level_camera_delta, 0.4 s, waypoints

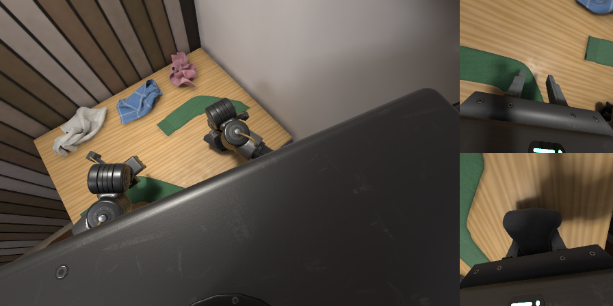R -27 715 344, 0 100 6, 62 5 -79, 41. L -327 656 201, -21 91 37, 75 -9 65, 42. Base. Head -24 68. Camera 1572, 0 93 38, 100 0 0

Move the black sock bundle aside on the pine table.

R560500515502500499499 B500500500
